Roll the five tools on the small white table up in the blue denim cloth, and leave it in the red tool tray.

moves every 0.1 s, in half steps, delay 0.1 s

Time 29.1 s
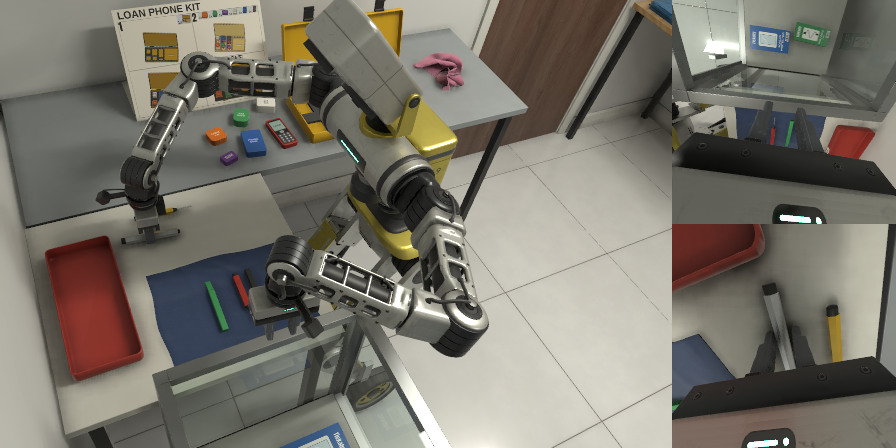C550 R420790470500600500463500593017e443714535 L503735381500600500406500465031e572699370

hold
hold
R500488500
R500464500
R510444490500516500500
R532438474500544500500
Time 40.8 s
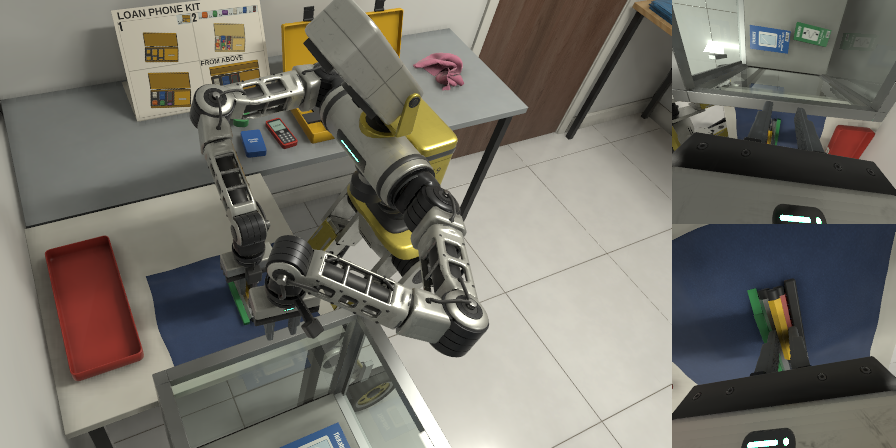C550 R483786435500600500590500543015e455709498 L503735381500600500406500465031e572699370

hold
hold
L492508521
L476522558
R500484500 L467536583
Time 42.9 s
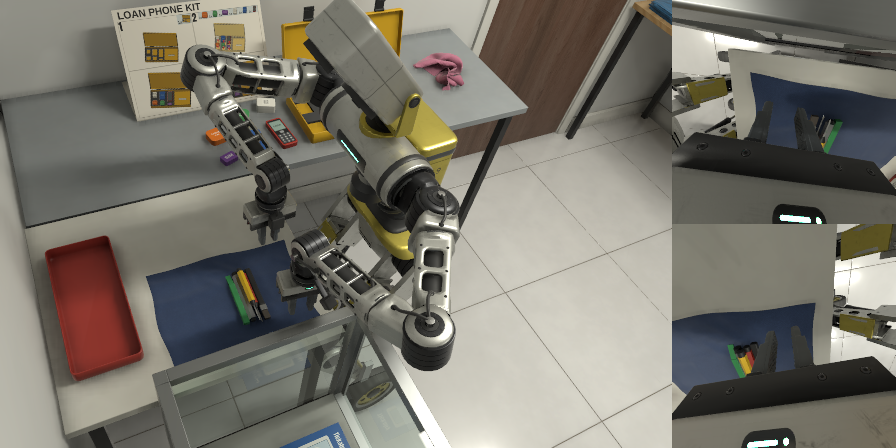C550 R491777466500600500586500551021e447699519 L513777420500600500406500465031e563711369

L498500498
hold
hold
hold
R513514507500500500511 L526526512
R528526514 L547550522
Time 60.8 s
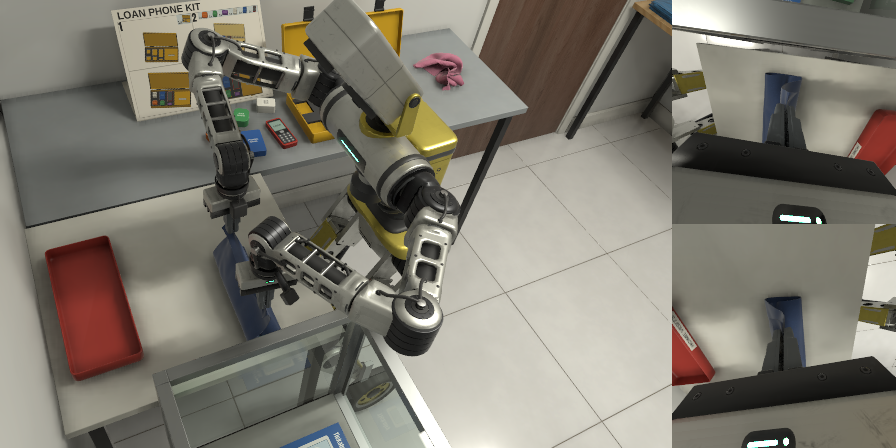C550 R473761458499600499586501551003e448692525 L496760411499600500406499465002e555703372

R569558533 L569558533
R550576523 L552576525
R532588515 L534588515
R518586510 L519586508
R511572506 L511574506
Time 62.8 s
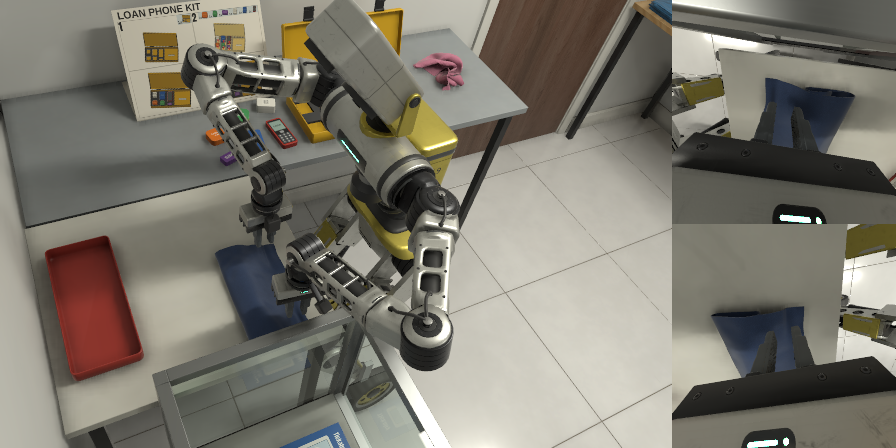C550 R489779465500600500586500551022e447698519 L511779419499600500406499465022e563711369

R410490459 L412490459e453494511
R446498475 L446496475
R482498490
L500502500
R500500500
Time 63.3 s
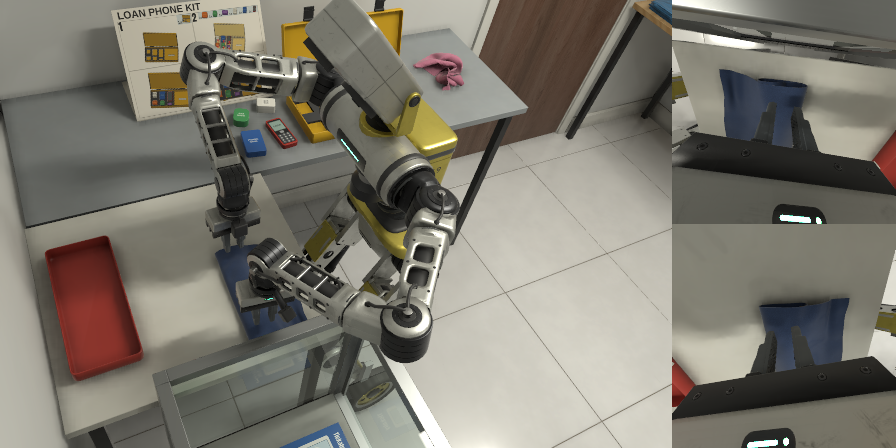C550 R472775457500600500586500551022e447699521 L494775411500600500406500465022e554709371

R502502502500500500540 L500502500500498500540
R509510506500500500540 L506510501500500500540
R516520511500500500540 L512520500500500500540
R512530509500500500535 L510530500500500500534
R505536503 L504534501
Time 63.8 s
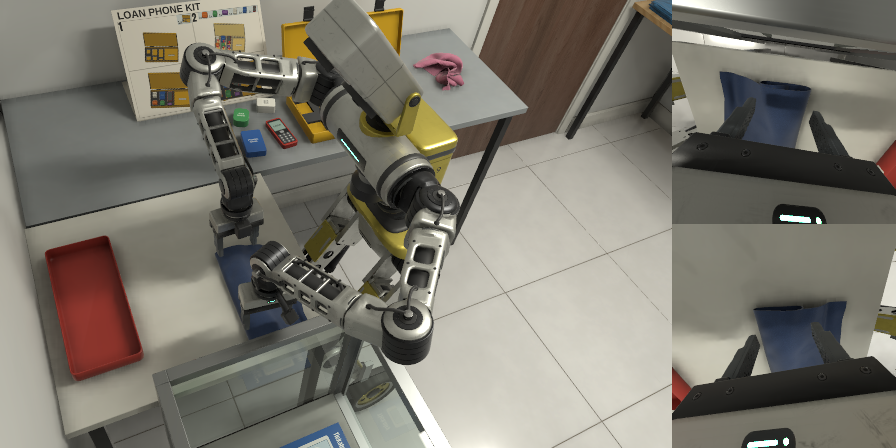C550 R474778459500600500586500551073e446699521 L495778411500600500406500465075e554710371

R500542500 L500540500
R498544500 L500544500
R500536500 L500538500
R500526500 L500526500
R500514500 L500514500
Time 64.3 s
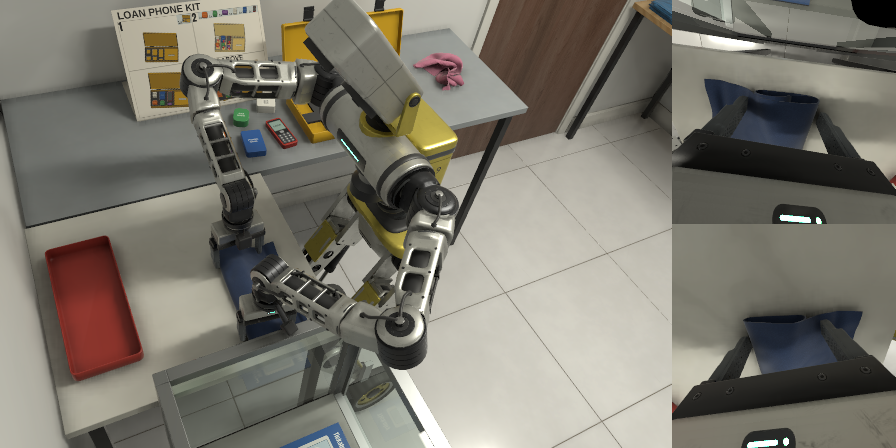C550 R474789459500600500586500551097e446705519 L496789411500600500406500465097e554715371

hold
hold
hold
R500500500500500500460 L500500500500500500460
R500500500500500500460 L500500500500500500460
R500500500500500500490 L500500500500500500460
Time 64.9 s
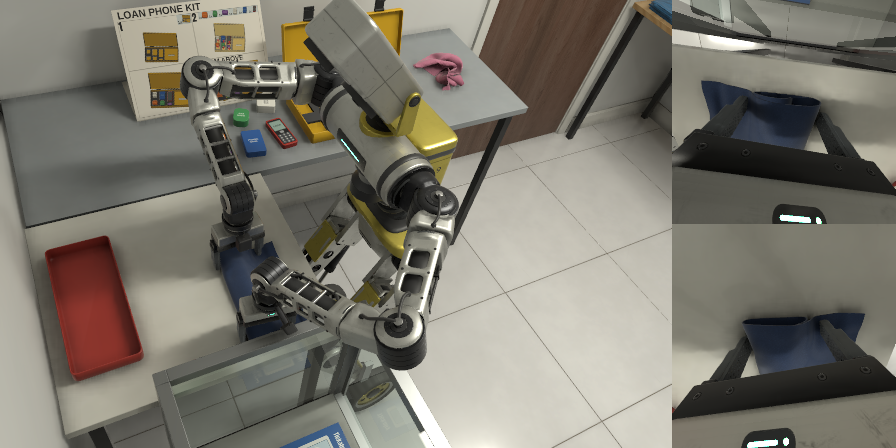C550 R474790459500600500586500551080e446706519 L496790411500600500406500465092e553716371

R500500500500500500490 L500500500500500500490
R500500500500500500490 L500500500500500500490
R500500500500500500490 L500500500500500500490
R500500500502500500490 L500500500500500500490
R500500500500500500490 L500500500500500500490
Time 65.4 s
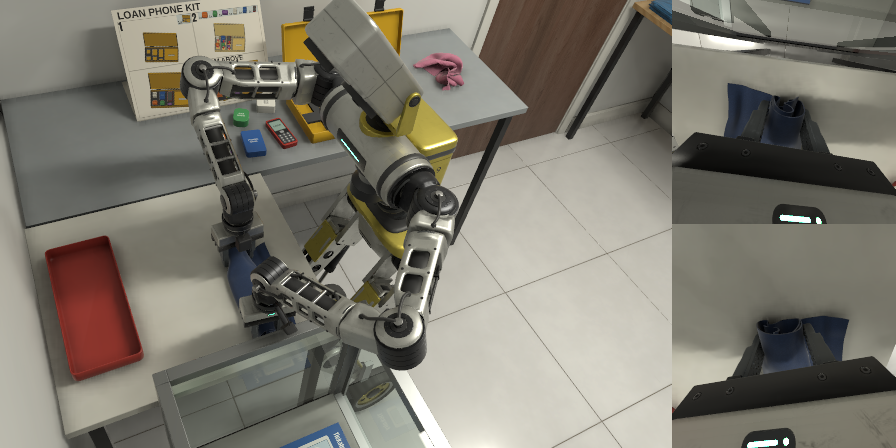C550 R474790459500600500586500551053e446706519 L496790411500600500406500465041e553716371

R500500500500500500490 L500500500500500500490
R500500500500500500490 L500500500498500500490
R502500500500500500490 L500500500500500500490
R500500500500500500490 L500500500500500500490
R500500500500500500490 L500500498500500500493
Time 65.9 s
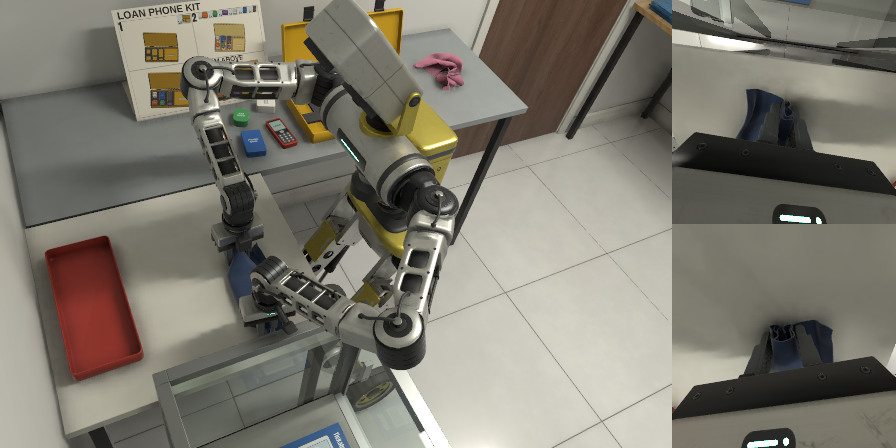C550 R474790459500600500586500551033e446706519 L496790411500600500406500465013e553716371

R500500500500500500491 L500500498500500500494
R500500500500500500490 L500500500500500500495
R500500500500500500494 L500500500500500500495
R500500500500500500493
hold
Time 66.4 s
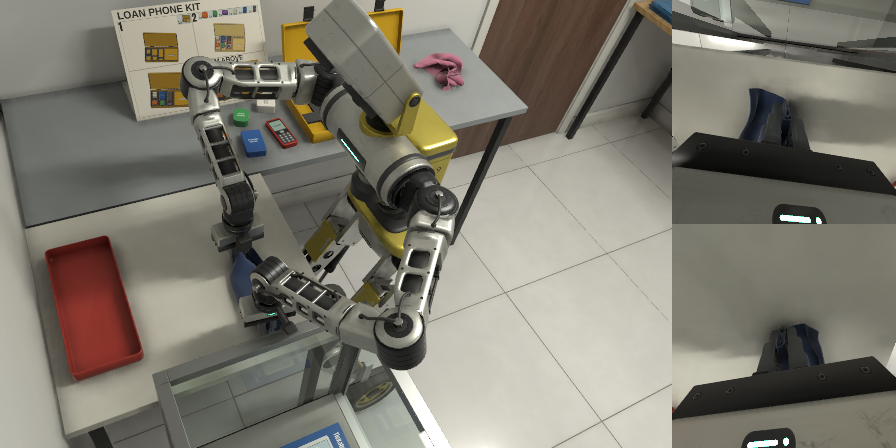C550 R474790459500600500586500551008e446706519 L496790411500600500406500465008e553716371

hold
hold
hold
hold
hold
hold
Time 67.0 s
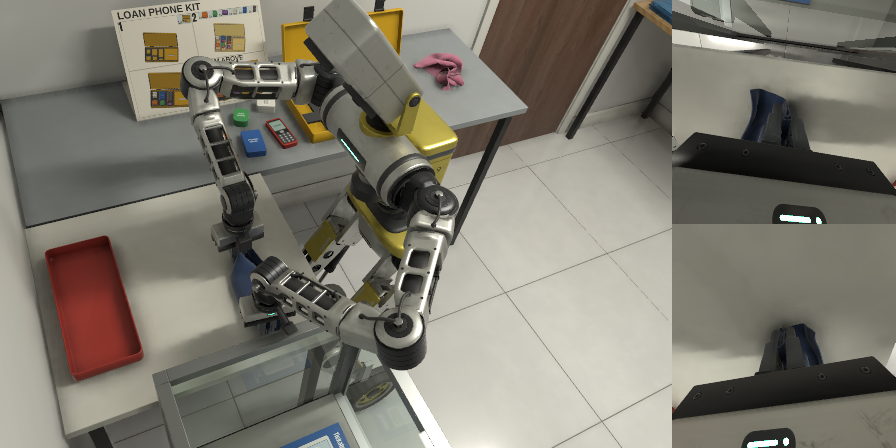C550 R474790459500600500586500551008e446706519 L496790411500600500406500465008e553716371

hold
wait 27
R498490500 L502490500
R494476499 L502476500
R488458498500500502500e501490504 L496460499498500502500e502476500
R481446494499500506500e504466511 L484446497497500504500e496470499
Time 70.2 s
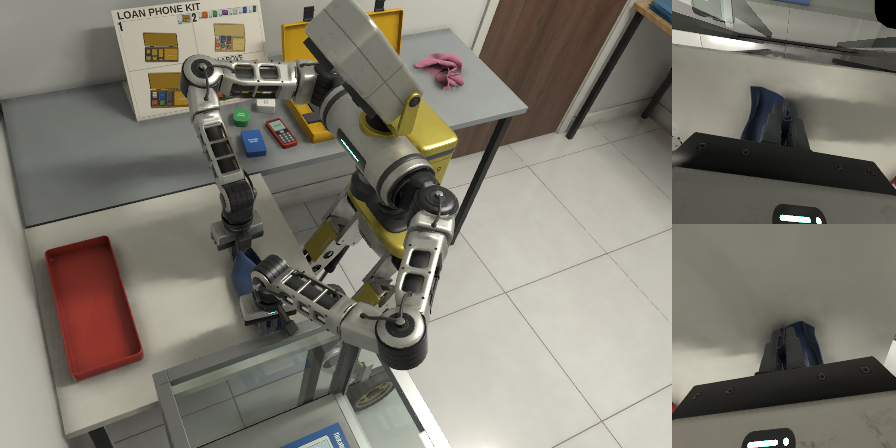C550 R474787459500600500586500551008e446705520 L496787411500600500406500465008e554715371

R457440489496500509500e505456515 L457440491496500509500e487472503
R432440484493500513500e503462523 L431440486495500513500e474476507
R414444482490500516500 L416444483492498517500e465476513
R406452479490498520500 L408450479490498520500e460482516
R399460477492498521500 L401458477489500522500e455486519
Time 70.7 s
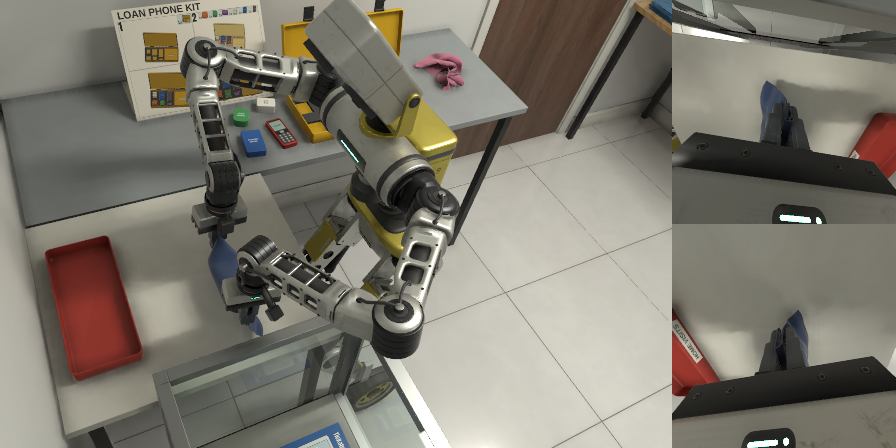C550 R460772455491599495586511551008e446696524 L483772408491599496407490465008e549708373

R393470476492500521500 L395470476490500520500e448492524
R387480475490500520500 L389482475490500520500e445498528
R385490474490498520500 L385490474489500522500e444500531
R385496474490498520500 L385496472489498522500
R385500472489500522500 L385498472489498522500
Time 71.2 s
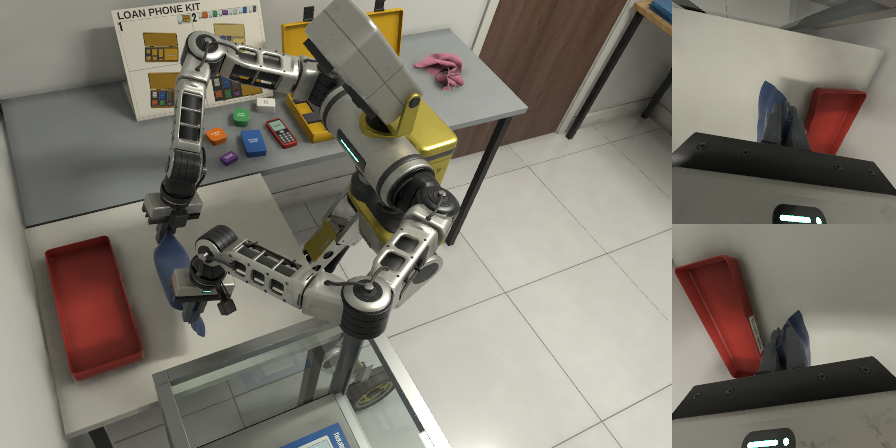C550 R434765449474596487582529550007e446695526 L457765402474596487410472466008e535706380

R387502473489500522500 L389502475489500522500
R391500473489498522500 L391500475489500522500
R397500475490498520500 L397500477490500520500e449518551
R403502476490498520500 L404502478490500520500e448516555
R413514478490500518500 L412514480490500518500e451524559
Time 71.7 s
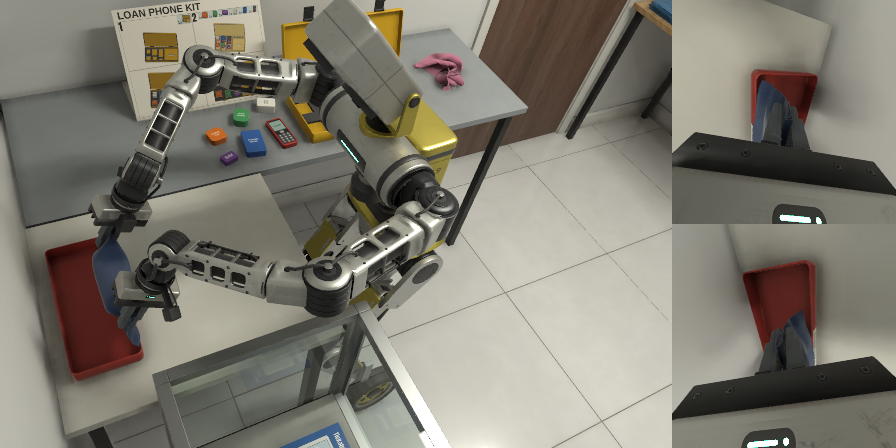C550 R403765442457588479574548547007e446702521 L427765395457588478418452468008e519711392

R424524482491500514500 L424524482493500515500
R455520489494498509500 L453520488496500509500
hold
R501498496
hold
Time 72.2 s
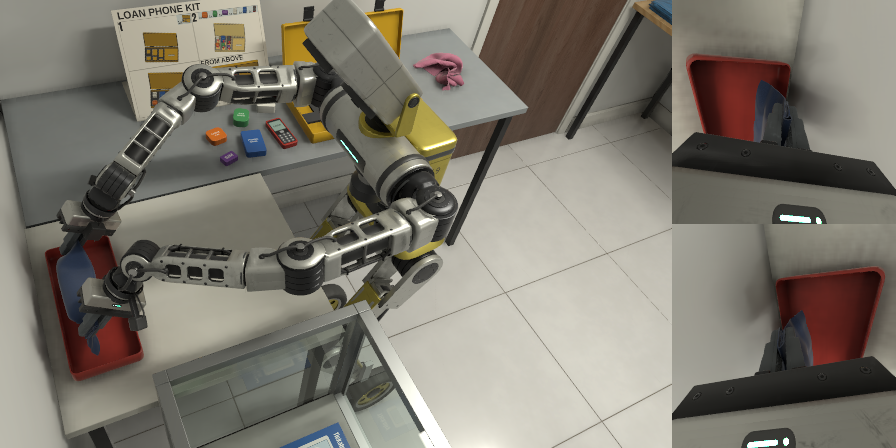C550 R385768438447580473567559544007e447709515 L408768391447580473425441471008e509716405

L500502500
hold
R502500500
hold
L502500502
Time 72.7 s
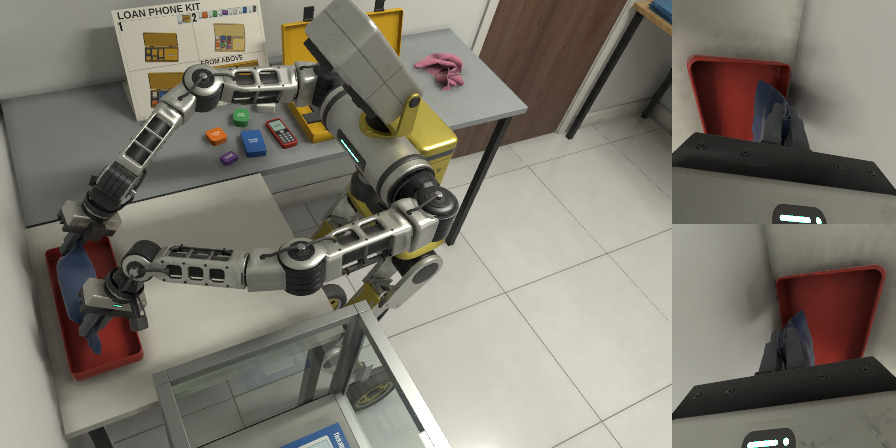C550 R385768438447580473567559544007e447709515 L409768391447580473425441471008e510716405

hold
hold
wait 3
L500500500
hold
R502514500 L502514500
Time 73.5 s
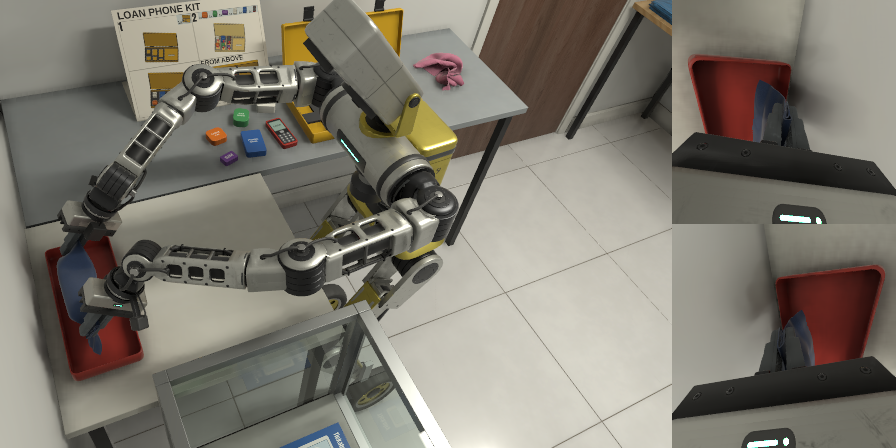C550 R385768438447580473567559544007e447709515 L409768391447580473425441471008e510716404

R504536501 L505536503
R509550504 L509552504
R513548507 L513550507
R514542509 L514542509
R515536507 L515534507
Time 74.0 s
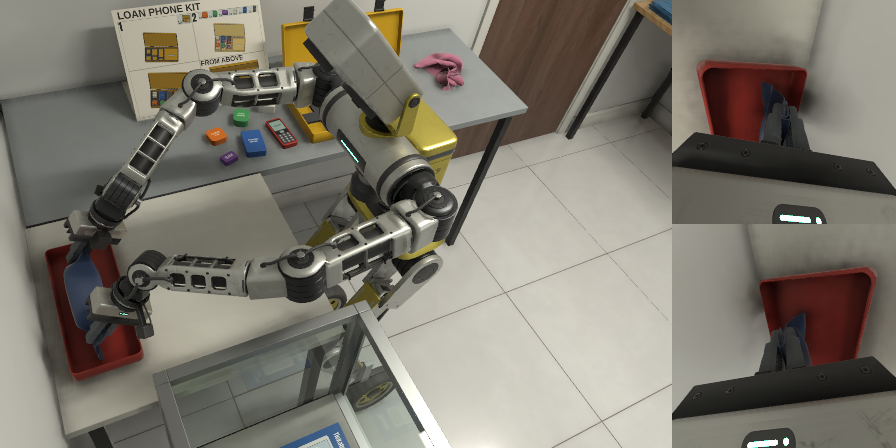C550 R387778439447580473567559544007e447713516 L411778392447580473425441471008e511721403

R511528506 L513528505
R507522504 L507520504
R504512501 L504512503
hold
hold
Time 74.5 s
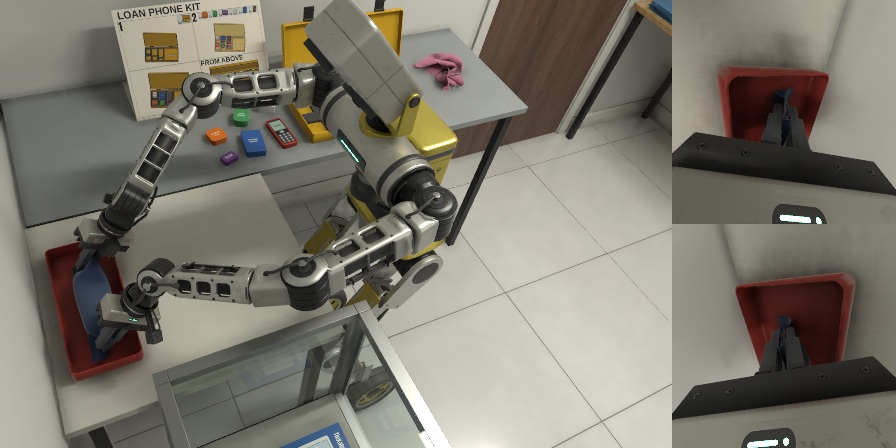C550 R389785440447580473567560544007e446715517 L413785393447580473425441471008e512724401

hold
R500498500500500500527 L500500500500500500526
R500498502 L500498498
R497494504 L503494496
R496488509 L506488493
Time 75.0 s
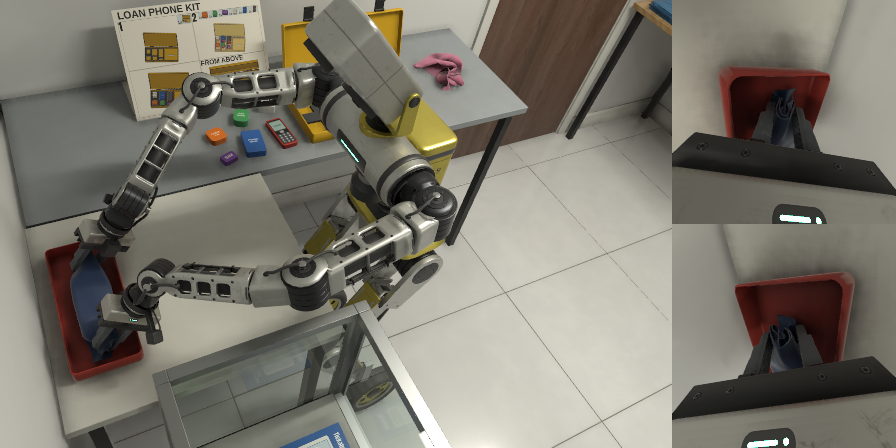C550 R389785440447580473567559544034e446715517 L413785393447580473425441471034e512724401

R503476517500500500497 L514476491e513474478
R511460525500500500490 L526460495
R526442530500500500503e493450545 L538442504
R541430531e496438548 L550430514
R558428534 L562426525
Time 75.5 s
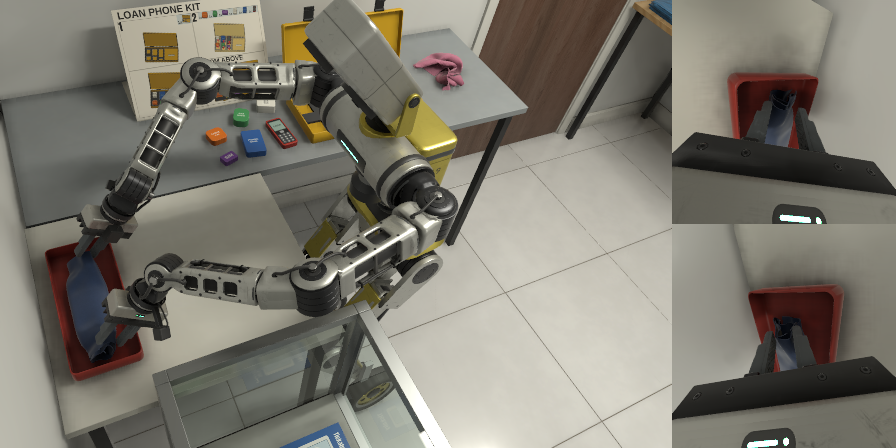C550 R392776445447580473567560544029e445708524 L419776392447580473425441472034e517717394

R568432537 L568430535
R568442535 L568442535
R559458531 L559458531
R535480517 L535478517
R513494507 L511494506
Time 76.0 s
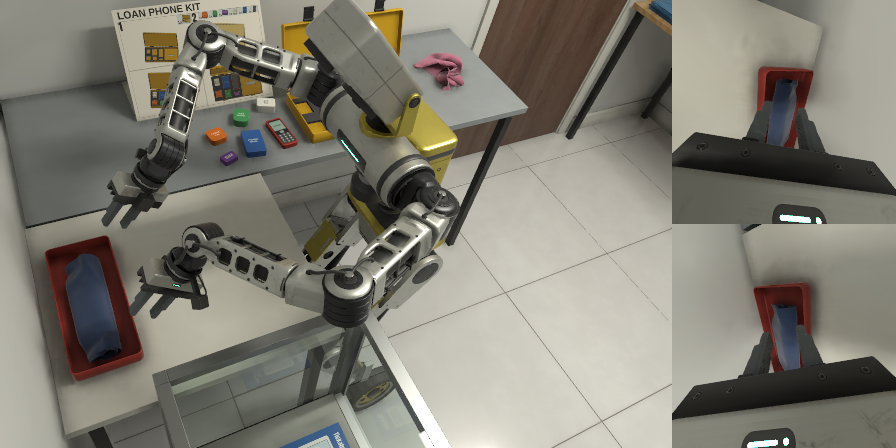C550 R407760454446580472567560544034e445695538 L435760400446580473425440472034e529706383

hold
hold
hold
hold
hold
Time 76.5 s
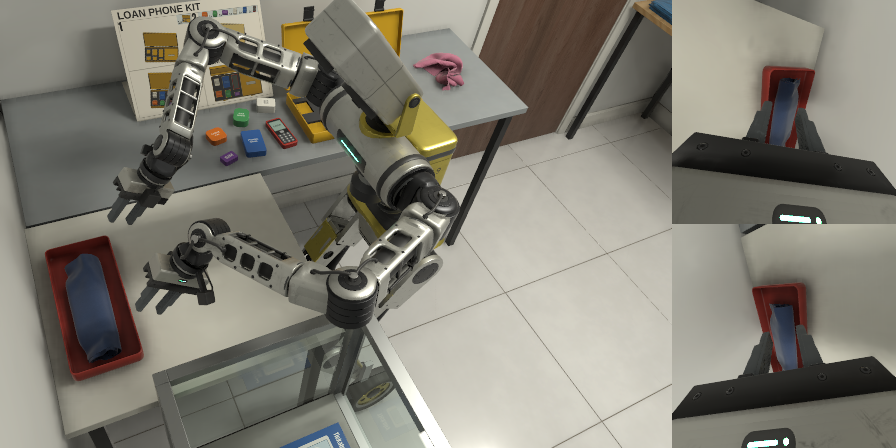C550 R410758455447580473567560544034e446694539 L437759401447580473425441471034e530706383

hold
hold
hold
hold
hold
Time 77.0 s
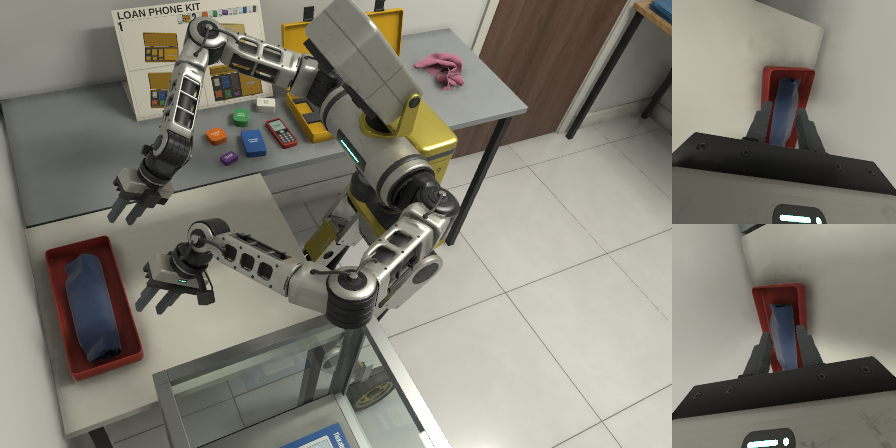C550 R410758455447580473567560544034e446694539 L437759401447580473425441471034e530706383

hold
hold
hold
hold
hold
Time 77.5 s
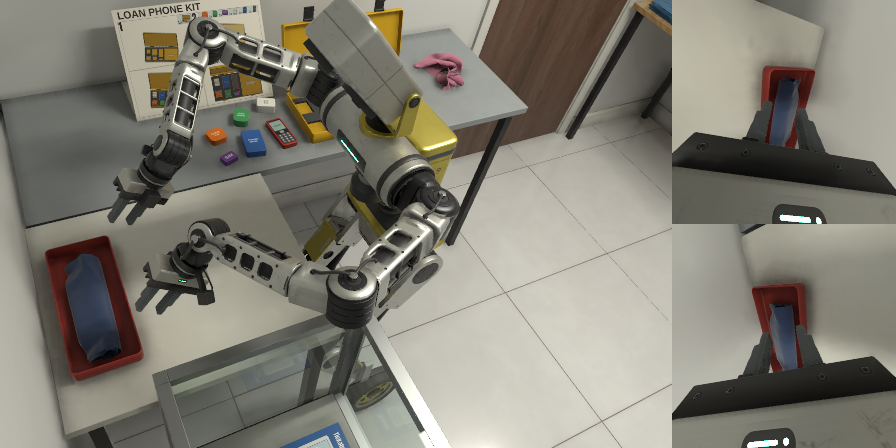C550 R410758455447580473567560544034e446694539 L437759401447580473425441471034e530706383

hold
hold
hold
hold
hold
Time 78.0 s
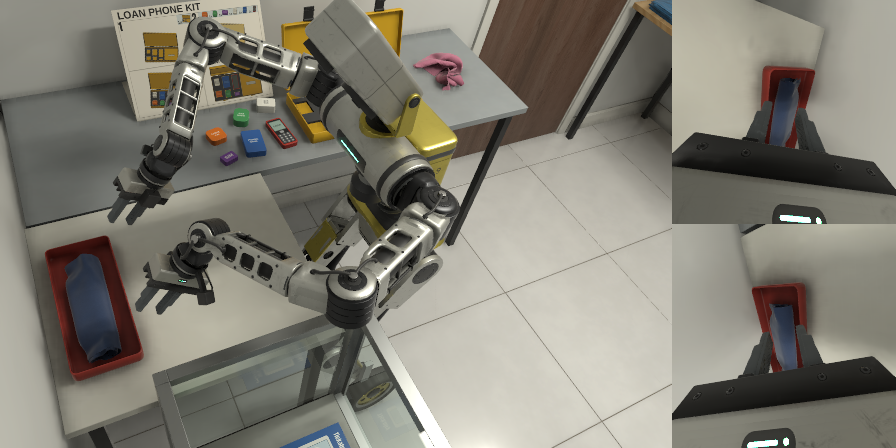C550 R410758455447580473567560544034e446694539 L437759401447580473425441471034e530706383

done
